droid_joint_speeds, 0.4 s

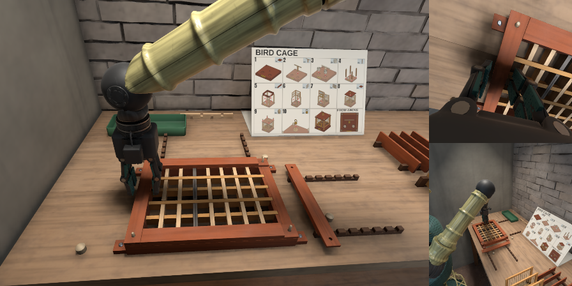R joints 134 -2 54 99 -43 -58 79, 617 212 54, 0 0 -100, -13 -99 0, 44. Torso joints 409. Camera 190 153 450, 80 -20 -57, -21 -98 4

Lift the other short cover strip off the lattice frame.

[-0.01, -0.01, -0.01, 0.01, -0.01, 0.02, 0.00, 0.61, 0.000]
